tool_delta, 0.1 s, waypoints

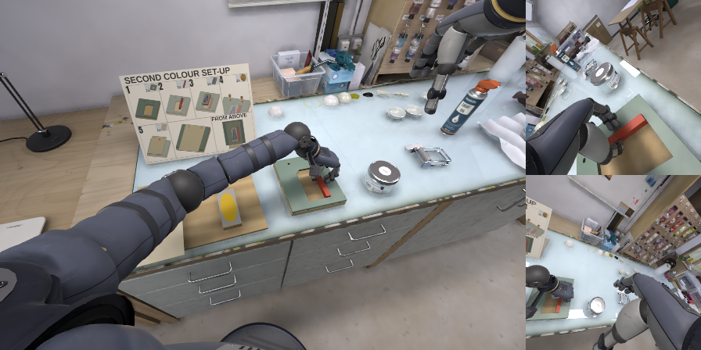R 272 197 355, 0 100 0, 26 0 97, 96, tips 15 -12 123, 21 106 124, 4 106 125, -13 107 122, -28 104 102. L 194 577 458, 1 100 3, -98 2 -20, 25, tips 15 -26 124, 24 -66 125, 7 -66 125, -10 -41 60, -22 -40 55. Base. Camera 619, 0 77 64, 100 0 0

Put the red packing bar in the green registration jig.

R500500500 L500500501500500500501t500498500i500497501m500500500r500501503l501501503
